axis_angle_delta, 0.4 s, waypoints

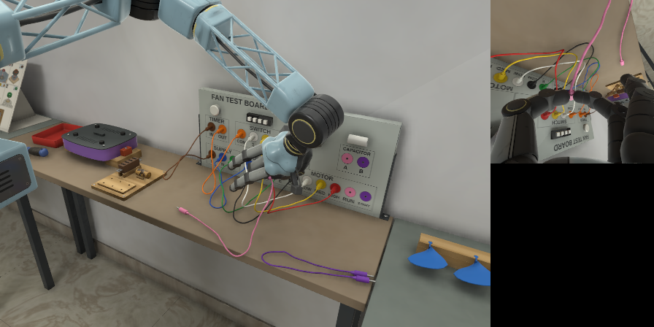R 611 -382 156, 46 44 -77, -56 82 13, 4, tips 0 -16 158, 30 94 176, 0 11 162, -30 94 176. Camera -171 -590 601, 84 29 -45, 34 -94 2

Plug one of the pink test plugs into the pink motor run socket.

position: -0.4 -8.0 -0.7; rotation: 0.04 0.02 -1.00 17.4; gripper: 0.0; thumb: 0.0 2.0 -1.4; index: 0.0 0.0 0.0; middle: 0.0 -3.2 -2.4; ring: 0.0 0.1 0.0
